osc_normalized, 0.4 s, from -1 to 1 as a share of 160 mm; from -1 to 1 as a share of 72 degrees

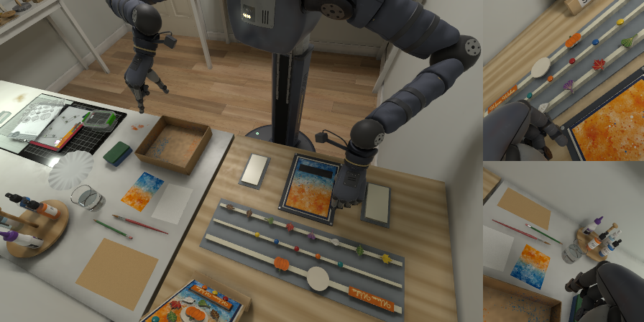R 480 -167 242, 0 0 -100, 100 0 0, 65, tips 15 -8 124, 15 99 126, 6 44 74, -10 40 66, -21 39 59. L 370 443 50, -9 -2 -100, -96 -28 9, 25, tips 15 -19 124, 15 -75 126, 6 -44 74, -10 -40 66, -21 -39 60. Base. Camera 726 445 705, -39 -41 -83, -60 79 -11

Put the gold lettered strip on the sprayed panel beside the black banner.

[0.000, 0.000, 0.000, 0.000, 0.000, 0.000, -0.35, 0.000, 0.000, 0.000, 0.000, 0.000, 0.000, 0.000, 0.000, 0.000, 0.000, 0.000, 0.000, 0.000, 0.000, 0.000, 0.444, 0.452, -0.004, 0.007, -0.033, -0.001, 0.49, 0.000, 0.000, 0.000, 0.000, 0.000, 0.000, 0.000, 0.000, 0.000, 0.000, 0.000, 0.000, 0.000, 0.000, 0.000, 0.000, 0.000, 0.000]
